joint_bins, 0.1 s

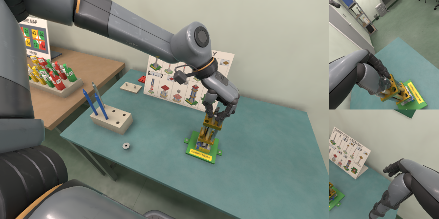R joints 7 126 22 112 132 -60 29, 503 -257 430, -5 26 -97, 99 17 0, 96, tips 17 -13 122, 29 106 123, 6 107 125, -18 107 121. L joints 125 64 -125 112 -16 37 111, 439 -11 236, -3 -4 -100, 1 100 -4, 6, tips 17 -32 124, 24 -55 124, 6 -55 125, -14 -42 57. Torso joints 569. Base. Head 22 47. Camera 124 30 563, 63 26 -74, 38 -93 0

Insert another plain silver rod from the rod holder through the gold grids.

127 129 128 128 128 128 128 255 128 128 128 128 128 128 128 128 128 128 128 128 133 131 128 127 128 134 131 42 128 131 128 129 124 128 128 123 128 128 129 130 128 128 128 128 128 128
